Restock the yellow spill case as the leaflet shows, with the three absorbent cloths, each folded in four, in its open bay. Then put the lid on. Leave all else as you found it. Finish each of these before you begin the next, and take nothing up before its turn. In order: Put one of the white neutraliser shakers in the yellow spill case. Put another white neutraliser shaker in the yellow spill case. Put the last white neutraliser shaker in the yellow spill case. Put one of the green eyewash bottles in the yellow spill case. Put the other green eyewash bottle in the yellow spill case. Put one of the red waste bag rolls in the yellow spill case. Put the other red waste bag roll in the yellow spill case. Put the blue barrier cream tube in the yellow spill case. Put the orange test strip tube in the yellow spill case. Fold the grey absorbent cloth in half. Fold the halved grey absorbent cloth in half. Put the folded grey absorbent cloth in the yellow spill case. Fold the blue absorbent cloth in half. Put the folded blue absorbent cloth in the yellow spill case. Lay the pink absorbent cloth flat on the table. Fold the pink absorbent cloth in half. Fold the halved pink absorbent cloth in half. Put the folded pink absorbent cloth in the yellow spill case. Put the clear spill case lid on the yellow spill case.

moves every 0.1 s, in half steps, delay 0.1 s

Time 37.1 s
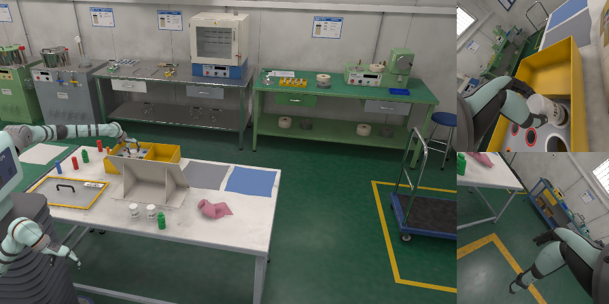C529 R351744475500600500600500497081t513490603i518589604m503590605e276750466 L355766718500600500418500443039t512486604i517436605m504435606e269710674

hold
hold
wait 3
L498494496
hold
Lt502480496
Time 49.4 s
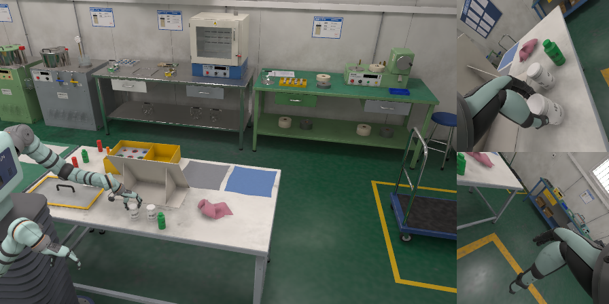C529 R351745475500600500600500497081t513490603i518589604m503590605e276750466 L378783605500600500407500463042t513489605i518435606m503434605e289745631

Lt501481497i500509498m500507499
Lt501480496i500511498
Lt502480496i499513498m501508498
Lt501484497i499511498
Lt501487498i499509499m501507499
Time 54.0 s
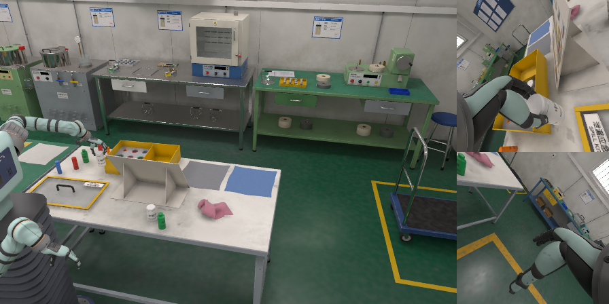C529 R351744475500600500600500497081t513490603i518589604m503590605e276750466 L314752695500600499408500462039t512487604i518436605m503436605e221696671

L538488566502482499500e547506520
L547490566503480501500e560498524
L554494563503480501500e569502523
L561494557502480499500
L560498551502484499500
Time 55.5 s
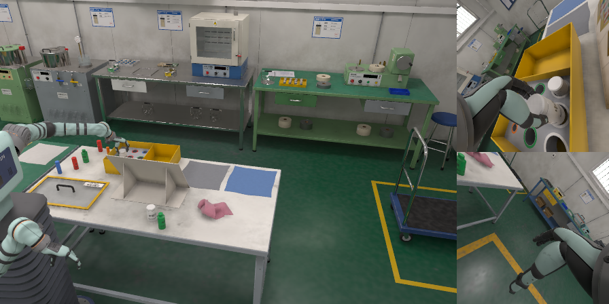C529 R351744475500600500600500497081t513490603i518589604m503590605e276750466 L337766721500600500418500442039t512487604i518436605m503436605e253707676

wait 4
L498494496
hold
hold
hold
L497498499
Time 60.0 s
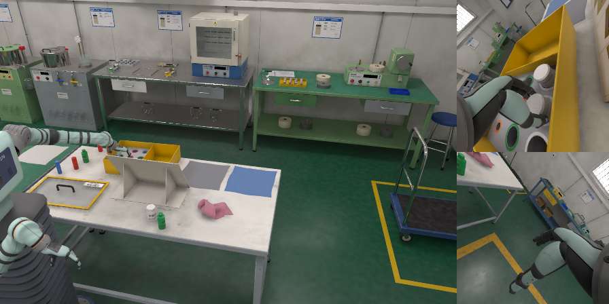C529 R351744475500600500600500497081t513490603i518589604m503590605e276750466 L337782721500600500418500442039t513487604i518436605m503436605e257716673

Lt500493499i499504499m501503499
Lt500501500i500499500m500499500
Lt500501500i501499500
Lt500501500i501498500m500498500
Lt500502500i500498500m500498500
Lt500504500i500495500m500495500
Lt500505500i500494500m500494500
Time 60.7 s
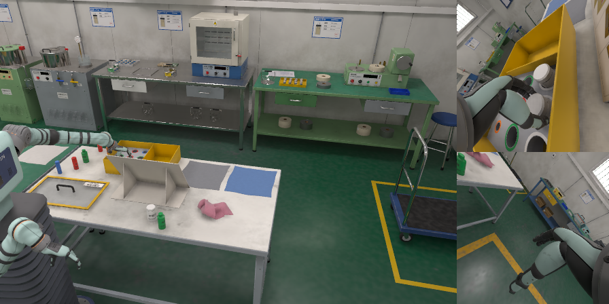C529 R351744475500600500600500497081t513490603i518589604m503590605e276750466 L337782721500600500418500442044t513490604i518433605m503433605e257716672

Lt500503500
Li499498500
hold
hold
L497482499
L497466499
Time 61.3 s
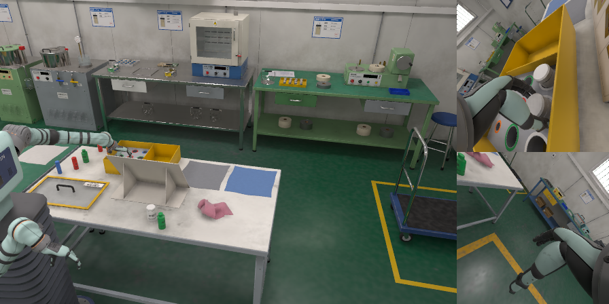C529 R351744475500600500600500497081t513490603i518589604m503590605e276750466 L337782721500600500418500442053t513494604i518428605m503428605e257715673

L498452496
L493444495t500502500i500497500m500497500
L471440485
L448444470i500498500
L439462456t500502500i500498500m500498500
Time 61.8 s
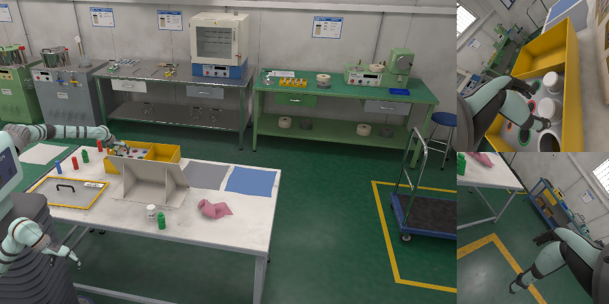C529 R351745475500600500600500497081t513490603i518589604m503590605e276750466 L333769719500600501418500442057t513495604i518426605m503426605e246706676

L437480448
L438492441
L444498434
L453498429
L462500425
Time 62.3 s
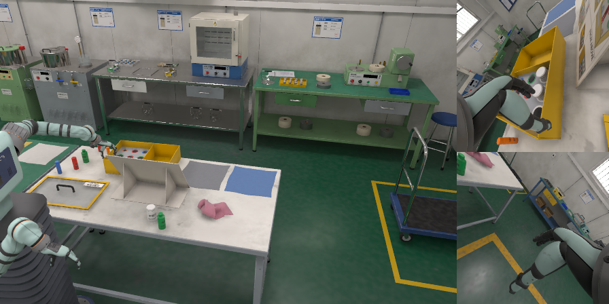C529 R351744475500600500600500497081t513490603i518589604m503590605e276750466 L317765703500600501418501442060t513496604i518424605m503424605e227703672

L471504421
L477508420
L481514418
L483516417
L483514419
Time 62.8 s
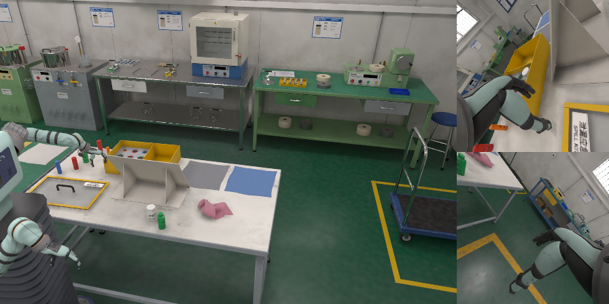C529 R351744475500600500600500497081t513490603i518589604m503590605e276750466 L310768681500600501418501442060t513496604i518424605m503424605e218710664

L485510418
L493506417
L503504414
L516502413
L524502415
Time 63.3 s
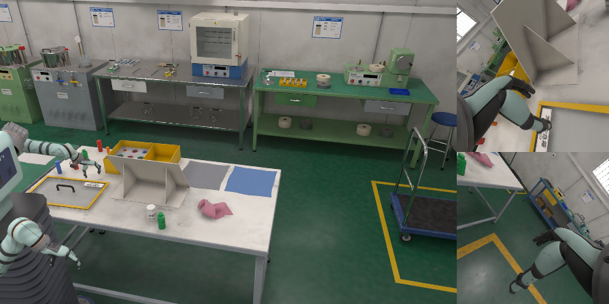C529 R351744475500600500600500497081t513490603i518589604m503590605e276750466 L309771658500600501418501442060t513496604i518424605m503424605e217722655

L530500424
L537498433498504501500
L542496444498508501500
L548496452499512498500
L556496455499512498500
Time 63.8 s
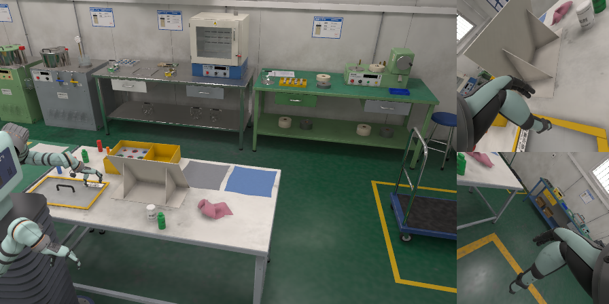C529 R351744475500600500600500497081t513490603i518589604m503590605e276750466 L319771639500600500416500446060t513496604i518424605m503424605e230736649

L563496456498512501500
L570494457500514500500
L576494459500514500500
L579494462500512500500e589518491
L579494462499512498500e587510492
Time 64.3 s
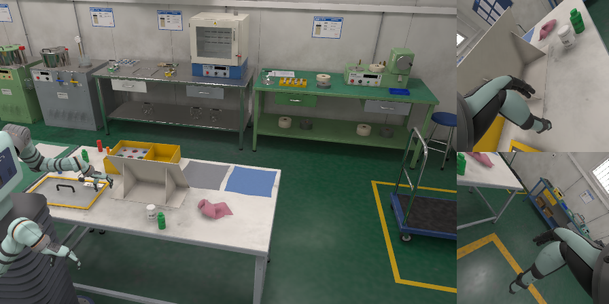C529 R351745475500600500600500497081t513490603i518589604m503590605e276750466 L339771628500600501410500456060t513496604i518424605m503424605e253744646

L579492462497514499500
L580492464499514498500
L579494466499512498500
L577496467499510498500
L581496466
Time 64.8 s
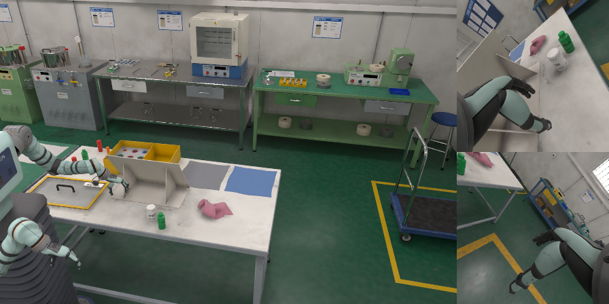C529 R351745475500600500600500497081t513490603i518589604m503590605e276750466 L362770618500600500405500467060t513496604i518424605m503424605e277745641

L587498465
L593500462e587478465
L595502463
L591504467
L581506470
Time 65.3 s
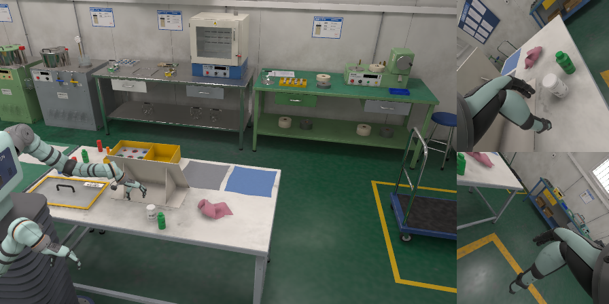C529 R351745475500600500600500497081t513490603i518589604m503590605e276750466 L388771608500600500405500469060t513496604i518424605m503424605e300739631

L562508477
L542512486
L519526493
L504536498
L498538501
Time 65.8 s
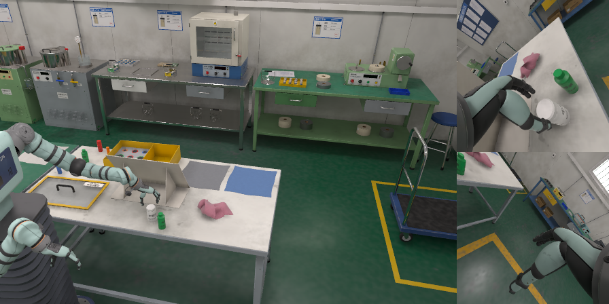C529 R351745475500600500600500497081t513490603i518589604m503590605e275750466 L401776604500600500405500469060t513496604i518424605m503424605e309735624

L498532501
L498518501
hold
hold
hold
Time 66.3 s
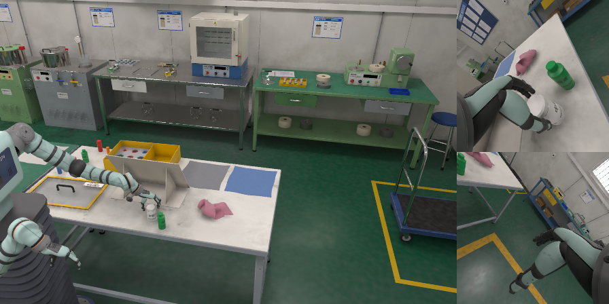C529 R351745475500600500600500497081t513490603i518589604m503590605e276750466 L401782604501600500405501469060t513496604i518424605m503424605e309735624

hold
hold
L496498502
hold
L498498501
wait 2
Lt500497500i500503500m500503500
Lt500495500i500505500m500505500
Lt500495500i500505500
Lt500495500i500505500m500505500
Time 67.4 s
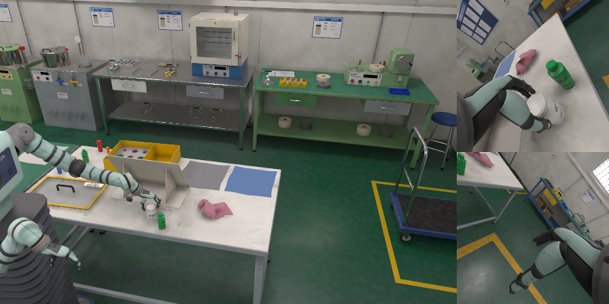C529 R351745475500600500600500497081t513490603i518589604m503590605e276750466 L401783604501600500405501469054t513494604i518428605m503427605e308735624

Lt500495500i500505500m500505500
Li500505500m500505500
Lt499496500i500505500m500505500
Lt499496500i500505500m500505500
Lt500501500i501500500m500505500
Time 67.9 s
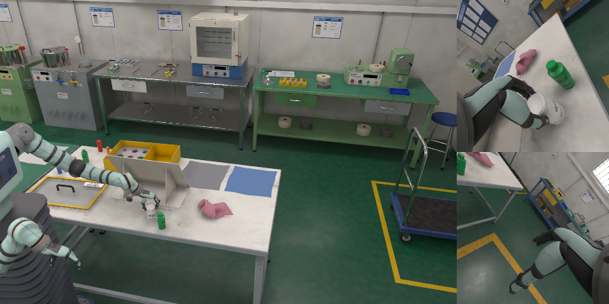C529 R351745475500600500600500497081t513490603i518589604m503590605e276750466 L401783604501600500405501469042t513489604i518434605m503434605e308735624

Lt500497500i500502500m501500500
Lt501489498i500506499m500502499
Lt501481497i499511498m500504499
Lt502480497i499512498m500506499
Lt501480496i499514497m500507498
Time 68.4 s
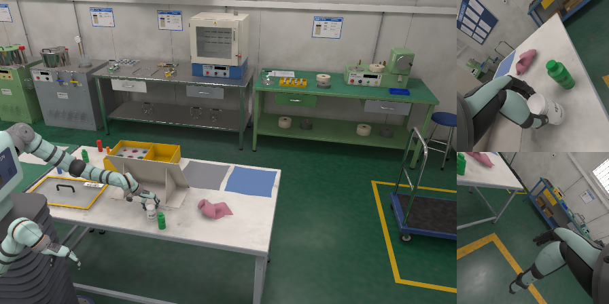C529 R351745475500600500600500497081t513490603i518589604m503590605e276750466 L401783604501600500405501469039t513487604i518435605m503435605e308735624

hold
hold
L498480501m501507499
L498466501
L496466500
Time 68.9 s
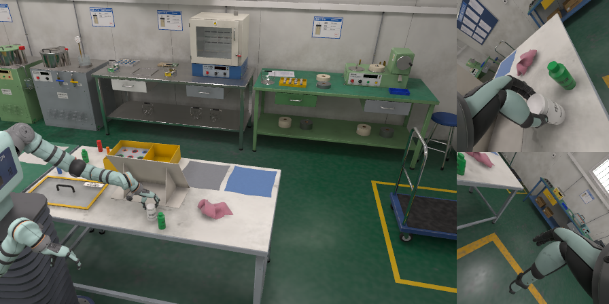C529 R351745475500600500600500497081t513490603i518589604m503590605e276750466 L401779604501600500405501468039t513487604i517435605m503436605e308735624

L490472503
L474480510e484508521
L453488518
L432494526
L418494533
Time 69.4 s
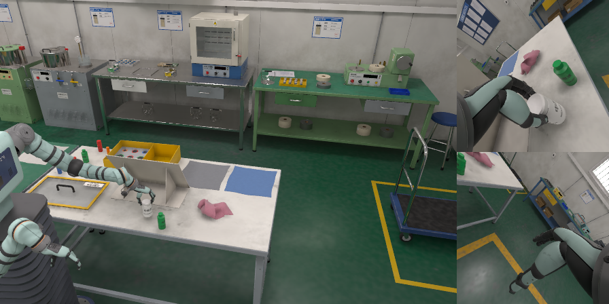C529 R351745475500600500600500497081t513490603i518589604m503590605e276750466 L391776608501600500405501469039t513487604i517435605m503436605e300739631

L407494538
L399496540e412518549
L397496540
L400496541
L406498541
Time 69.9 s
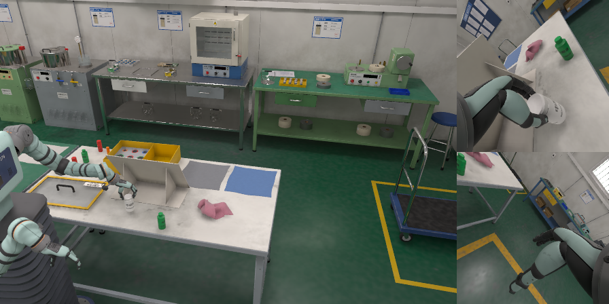C529 R351744475500600500600500497081t513490603i518589604m503590605e276750466 L364775618501600500405501469039t513487604i517435605m503436605e275744643

L414496539
L416496538
L415496536e417476540
L414496537
L414496539
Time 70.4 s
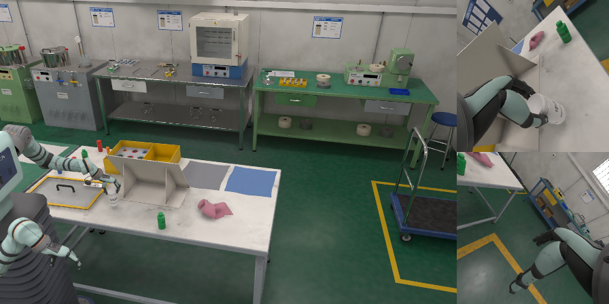C529 R351745475500600500600500497081t513490603i518589604m503590605e276750466 L341774629501600500405501469039t513487604i517435605m503436605e251739653

L417496540
L420496541
L427494542
L434494543
L446494546
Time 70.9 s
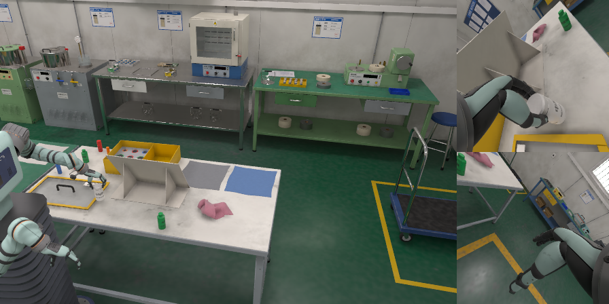C529 R351744475500600500600500497081t513490603i518589604m503590605e276750466 L319774640501600500405501469039t513487604i517435605m503436605e227725659

L455492550
L462486560
L469478570
L477472577
L484468583
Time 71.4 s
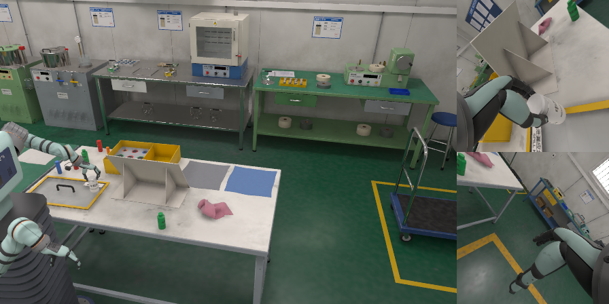C529 R351744475500600500600500497081t513490603i518589604m503590605e276750466 L310770658501600499405501469039t513487604i517435605m503436605e217707665

L492464581
L500462578i500513498m500507498
L505458575e508452516
L509450573e500480504
L509448573e502504499
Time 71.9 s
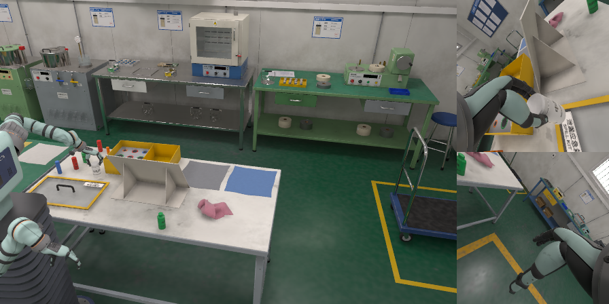C529 R351744475500600500600500497081t513490603i518589604m503590605e276750466 L310759680501600499405500469038t513487604i518435605m503436605e218691670

L508452572e503522496
L511462568502498499500e510534497
L511474565502494499500e518520505
L512484563501484502500e526504512
L515488559501474502500e531504514
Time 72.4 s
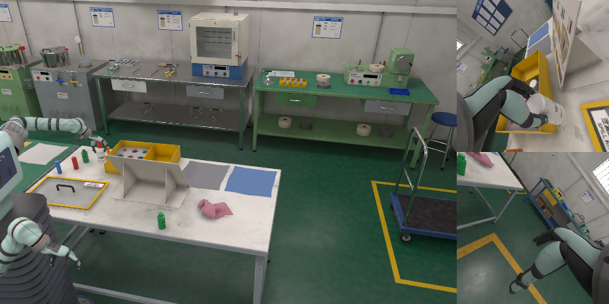C529 R351744475500600500600500497081t513490603i518589604m503590605e276750466 L313751700500600499407500463038t513487604i518435605m503436605e221696671

L518490556503472501500e534502515
L520492555503472501500
L521494557500472500500
L520498559500474500500
L518516560503484501500
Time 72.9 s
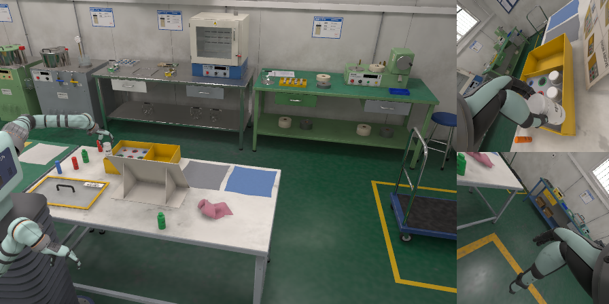C529 R351744475500600500600500497081t513490603i518589604m503590605e276750466 L318750717500600499420499441038t513487604i518435605m503436605e232696676

L517534554
L510546531
L502552508
L498546496
L497534495
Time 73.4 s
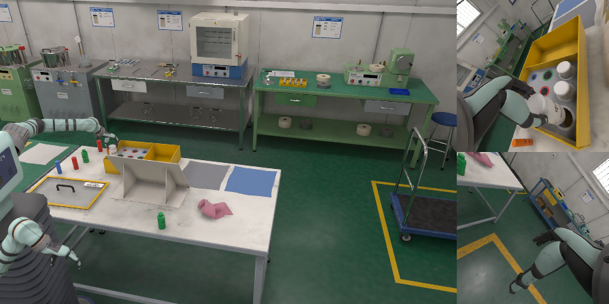C529 R351744475500600500600500497081t513490603i518589604m503590605e276750466 L320763725499600500421499439038t513487604i518435605m503436605e239703676

L498516496
hold
hold
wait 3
L500494496
hold
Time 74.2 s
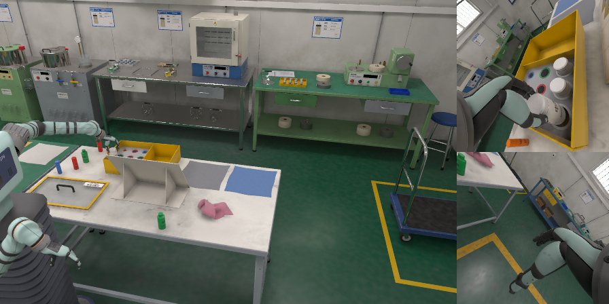C529 R351744475500600500600500497081t513490603i518589604m503590605e276750466 L320766725500600500421500439038t513487604i518435605m503436605e240705675

hold
hold
L497498499
L496500497
L496502495
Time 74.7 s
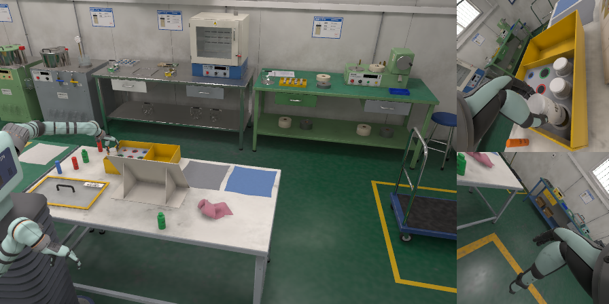C529 R351744475500600500600500497081t513490603i518589604m503590605e276750466 L320766724500600500421500439038t513487604i518435605m503436605e239705675

L496506497
L496506497
L498506496
L498508496
L499508498
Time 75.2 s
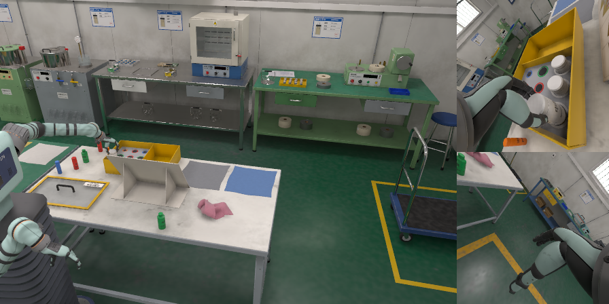C529 R351744475500600500600500497081t513490603i518589604m503590605e276750466 L320769724500600500421500439038t513487604i518435605m503436605e240707675

L499506498
L499506498t502480496
L499506498
L499506498
L498506496
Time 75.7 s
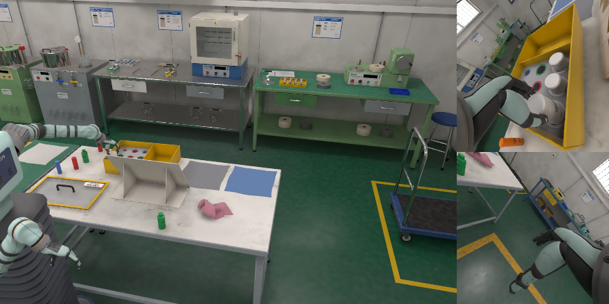C529 R351744475500600500600500497081t513490603i518589604m503590605e276750466 L320772724500600500421500439039t513487604i518435605m503436605e241709674

L498506496
L497506499
L497506499
L499506498
L499506498
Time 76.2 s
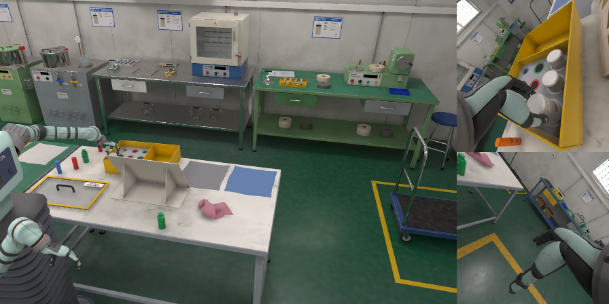C529 R351744475500600500600500497081t513490603i518589604m503590605e276750466 L320775724500600500421500439039t513487604i518435605m503436605e241710673

L499506498
L499506498
L498508496
L498508496
L499506498
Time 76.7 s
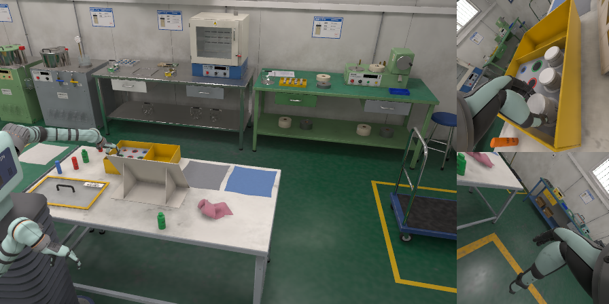C529 R351744475500600500600500497081t513490603i518589604m503590605e276750466 L320779724500600500421500439039t513487604i518435605m503436605e242712673

L499506498
L499506498
L499506498
L499506498
L499504498
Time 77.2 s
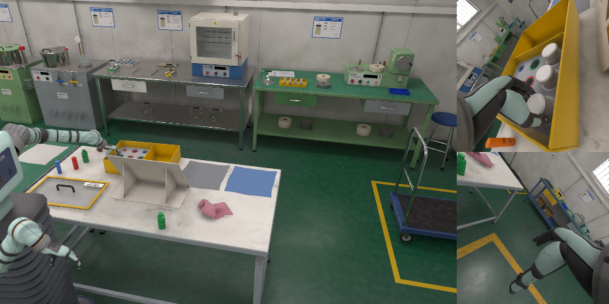C529 R351744475500600500600500497081t513490603i518589604m503590605e276750466 L320782724500600500421500439039t513487604i518435605m503436605e243714672

L499502498
hold
hold
hold
L500496500
hold
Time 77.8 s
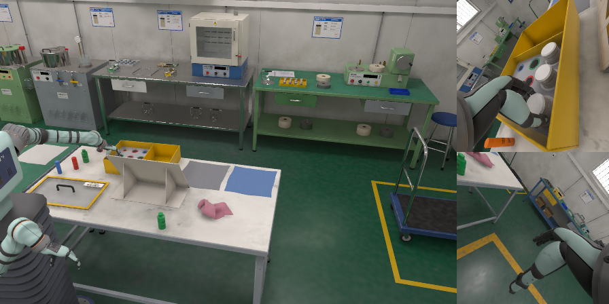C529 R351744475500600500600500497081t513490603i518589604m503590605e276750466 L320782724500600500421500439038t513487604i518436605m503436605e243714672

hold
hold
L499496498
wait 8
Lt501488498i500508499m500504499
Lt500498500i500501500m500501500
Lt500501500i500499500m500499500
Lt500501500i500498500m500498500
